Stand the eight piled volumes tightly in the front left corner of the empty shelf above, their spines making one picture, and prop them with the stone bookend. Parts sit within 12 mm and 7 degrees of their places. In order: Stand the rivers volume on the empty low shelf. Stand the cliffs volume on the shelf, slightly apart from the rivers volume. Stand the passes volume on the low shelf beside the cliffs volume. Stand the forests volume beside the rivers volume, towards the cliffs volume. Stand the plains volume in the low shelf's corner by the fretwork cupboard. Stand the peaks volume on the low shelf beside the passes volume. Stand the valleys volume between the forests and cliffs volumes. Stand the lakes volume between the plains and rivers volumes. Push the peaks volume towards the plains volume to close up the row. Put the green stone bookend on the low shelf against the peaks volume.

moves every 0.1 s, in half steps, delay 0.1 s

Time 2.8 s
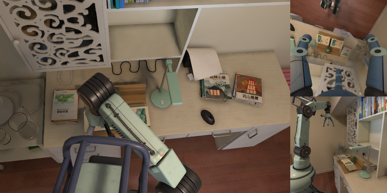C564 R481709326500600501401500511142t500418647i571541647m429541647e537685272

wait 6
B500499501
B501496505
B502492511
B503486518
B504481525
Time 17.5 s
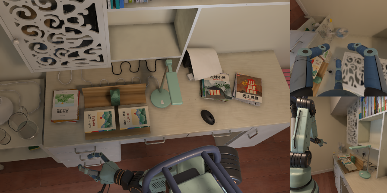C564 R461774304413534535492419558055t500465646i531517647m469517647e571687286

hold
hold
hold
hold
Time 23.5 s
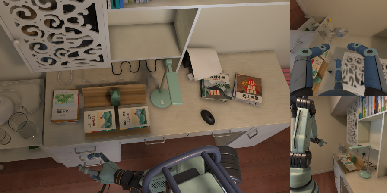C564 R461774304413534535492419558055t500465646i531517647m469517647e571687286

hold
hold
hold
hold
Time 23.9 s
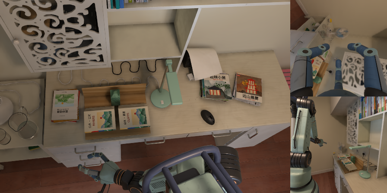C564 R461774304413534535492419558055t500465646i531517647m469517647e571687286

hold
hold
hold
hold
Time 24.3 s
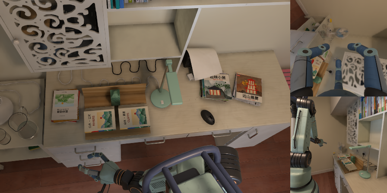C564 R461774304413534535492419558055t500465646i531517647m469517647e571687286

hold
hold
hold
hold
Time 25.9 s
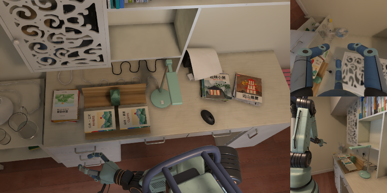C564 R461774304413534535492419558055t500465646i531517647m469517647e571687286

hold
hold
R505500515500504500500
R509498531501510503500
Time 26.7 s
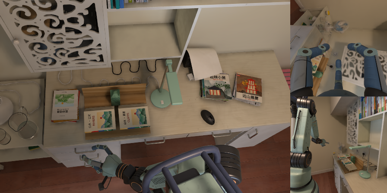C564 R465774318418531547503419558055t500465646i531517647m469517647e571687288

R534520590503536508500
R531532582503538508500
R524546571504540506500
R518558560504540506500
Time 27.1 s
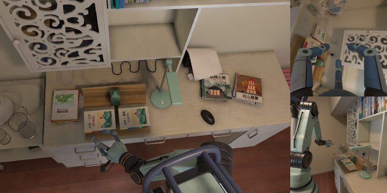C564 R473778338431526568522418553055t500465646i531517647m469518647e561691292

R505572543506538507500
R494584528510538506500
R484596513513538505500
R480604501515536506500
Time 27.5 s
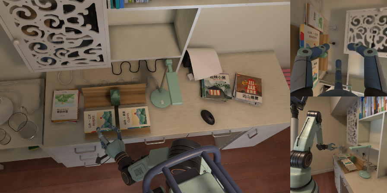C564 R474794347452519585539417541055t500465646i531517647m469518647e535706295

R481606493515536506500
R485604490517534506500
R489602489516532508500
R494594493512528509500
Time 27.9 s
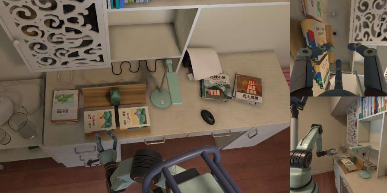C564 R471816346475507597551416519055t500465646i531517647m469518647e511734291

R500570496508522507500
R503544499505514504500
R503520499503506503500
R500506500
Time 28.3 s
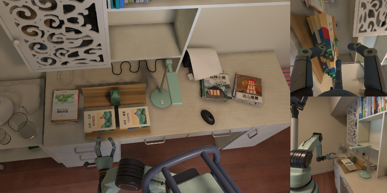C564 R471829346489500599557418506055t500465646i531517647m469517647e505748290

R500500500500500500500
hold
hold
hold
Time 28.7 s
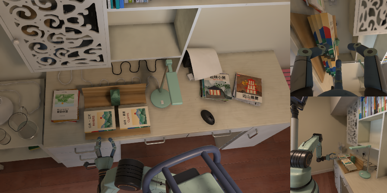C564 R471829345489500599557418506055t500465646i531517647m469517647e505748290

hold
hold
hold
hold
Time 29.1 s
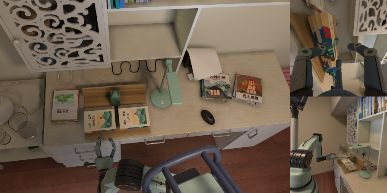C564 R471829345489500599557418506055t500465646i531517647m469517647e505748290

hold
hold
hold
hold
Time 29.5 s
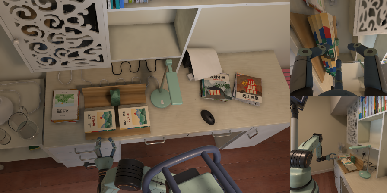C564 R471829345489500599557418506055t500465646i531517647m469518647e505748290

hold
hold
hold
hold
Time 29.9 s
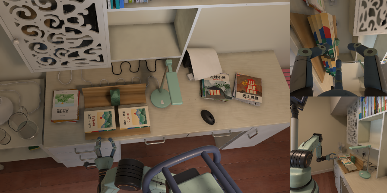C564 R471829345489500599557418506055t500465646i531517647m469518647e505748290

hold
hold
hold
hold
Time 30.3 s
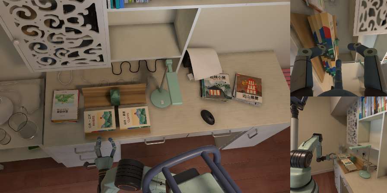C564 R471829345489500599557418506055t500465646i531517647m469517647e505748290

hold
hold
hold
hold
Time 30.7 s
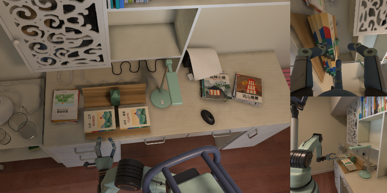C564 R471829345489500599557418506055t500465646i531517647m469517647e505748290

hold
hold
hold
hold
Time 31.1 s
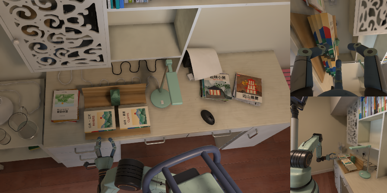C564 R471829345489500599557418506055t500465646i531517647m469518647e505748290

hold
hold
hold
hold
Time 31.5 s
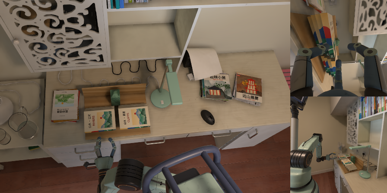C564 R471829345489500599557418506055t500465646i531517647m469517647e505748290

hold
hold
hold
hold
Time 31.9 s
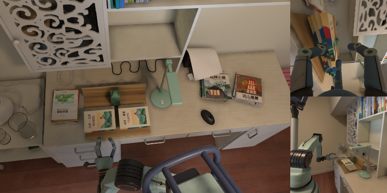C564 R471829345489500599557418506055t500465646i531517647m469517647e505748290

hold
hold
hold
hold
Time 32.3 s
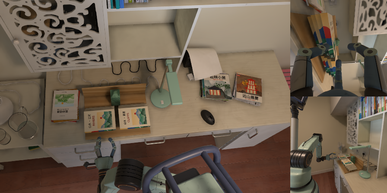C564 R471829345489500599557418506055t500465646i531517647m469518647e505748290

hold
hold
hold
hold
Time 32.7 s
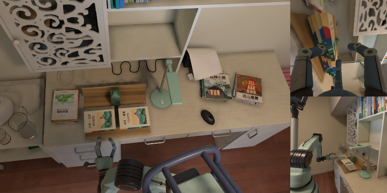C564 R471829345489500599557418506055t500465646i531517647m469517647e505748290

hold
hold
hold
hold
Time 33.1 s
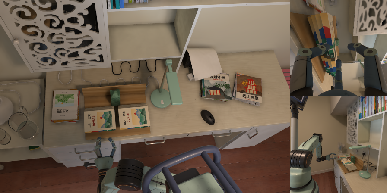C564 R471829345489500599557418506055t500465646i531517647m469517647e505748290

hold
hold
hold
hold
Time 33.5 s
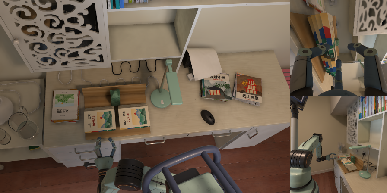C564 R471829345489500599557418506055t500465646i531517647m469517647e505748290

hold
hold
hold
hold
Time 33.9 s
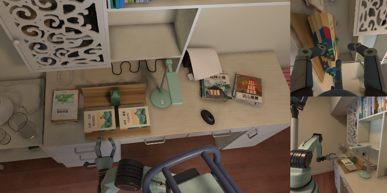C564 R471829345489500599557418506055t500465646i531517647m469517647e505748290

hold
Ri498499500m502499500
R499502504500500496500t500502500i496498499m504498499
R496504505500500489500t500511497i485492495m515492495
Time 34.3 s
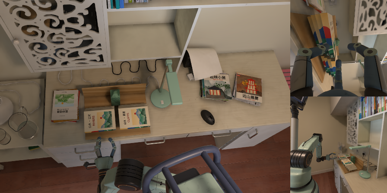C564 R471829346489500599557418506054t500465646i530517647m470517647e505748290

R495506509503500482500t500502500i496498499m504498499
R495510513503500475500t500511497i486492495m514492495
R494512515503500471500t500498502i505503503m495503503
R492514516503498469500i505503502m495503502
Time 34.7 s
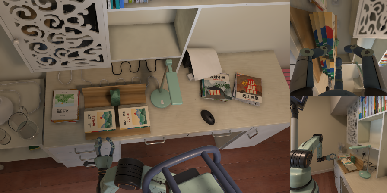C564 R470831348489500599544410505032t500473645i519511644m481511644e504750291

R492514516503498469500t500495502
R494514517504500467500
R494512517504500467500
R494512517501500468500
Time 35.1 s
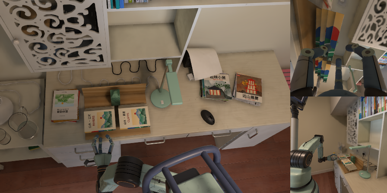C564 R468834351489500599521402502045t500469647i526515646m474515646e504754294

R494508515503500471500
R495508518503498475500
R494506526502498484500
R494506532
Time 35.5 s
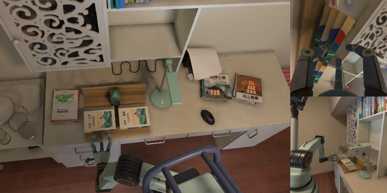C564 R467836355488500599501400500045t500469647i526515646m474515646e504756297

R496504533t500505499i495497499m505497499
R496502528t500502500i498499500m502499500
R498500516t500506498i493496498m507496498
Rt500500501i500500501m500500501
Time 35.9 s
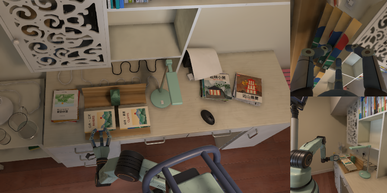C564 R466836362489500599500400500039t500472646i524514646m476514646e505757300

Ri501501501m499501501
Rt500502501i499499501m501499501
Rt500503499i496498499m504498499
Rt500511496i486492494m514492494
